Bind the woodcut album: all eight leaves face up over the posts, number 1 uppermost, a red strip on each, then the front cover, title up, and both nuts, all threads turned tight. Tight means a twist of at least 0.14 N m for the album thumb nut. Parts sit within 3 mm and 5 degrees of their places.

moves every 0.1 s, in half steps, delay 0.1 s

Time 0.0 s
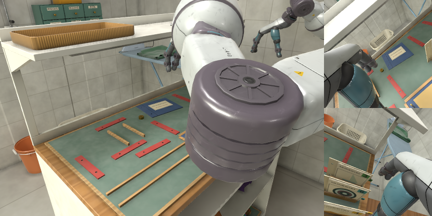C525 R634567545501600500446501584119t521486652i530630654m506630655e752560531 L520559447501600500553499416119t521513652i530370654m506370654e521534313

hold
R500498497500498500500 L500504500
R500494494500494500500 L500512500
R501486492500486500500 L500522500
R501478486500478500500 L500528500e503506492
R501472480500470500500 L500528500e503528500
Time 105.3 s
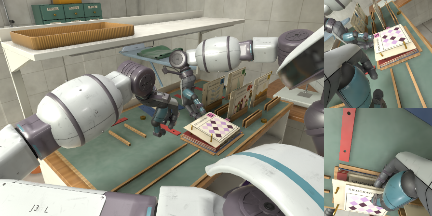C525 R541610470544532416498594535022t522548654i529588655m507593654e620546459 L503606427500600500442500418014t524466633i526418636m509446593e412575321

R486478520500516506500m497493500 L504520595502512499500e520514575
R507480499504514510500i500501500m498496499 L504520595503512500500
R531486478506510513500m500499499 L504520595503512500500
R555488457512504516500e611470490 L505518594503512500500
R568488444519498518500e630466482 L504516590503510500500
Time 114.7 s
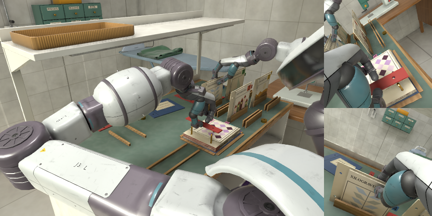C525 R573598518468595505434474571000t525567646i530586655m505585654e703564434 L538609439504600497428501431009t524464633i527423635m509445581e425577358

hold
hold
L499502498
L496504498
L495508497500498500500
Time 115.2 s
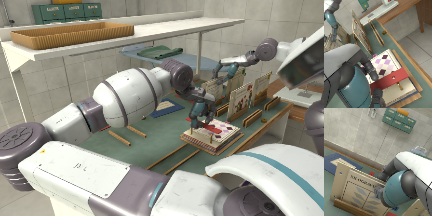C525 R573598518468595505434474571000t525567646i529586655m505585654e703564434 L538609439504600498428501431009t524464633i527423635m509445581e425578357

L495512494502496499500
L496516493502496499500
L496516495
L499512498500498500500
L500510500
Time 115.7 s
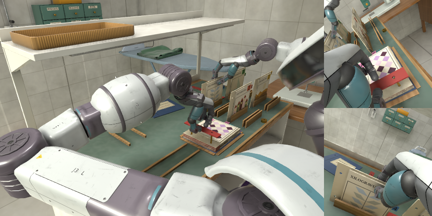C525 R573598518468595505434474571000t525567646i529586655m505585654e703564434 L537613437505600498430502429009t524464633i527423635m509445581e424580355

L500508500
hold
hold
hold
L500504500
L498510501
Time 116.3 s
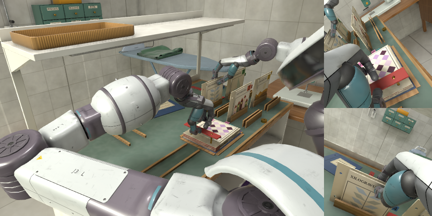C525 R573598518468595505434474571000t525567646i529586655m505585654e703564434 L537614437505600499430502429009t524464633i527423635m509445581e424581355

L498518501t501496499e500502497
L500526500e499504496
L500528500
L500528500
L498520501
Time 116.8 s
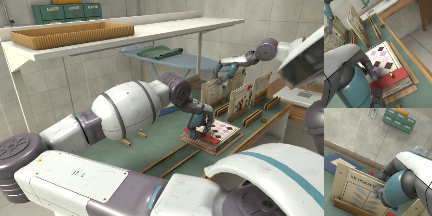C525 R573598518468595505434474571000t525567646i529586655m505585654e703564434 L537620437505600498430502429009t524464633i527423635m509445581e424583354

L498514501
L500506500500498500500
L500502500
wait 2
Lt501498499i500502499
Lt499500500i500501500
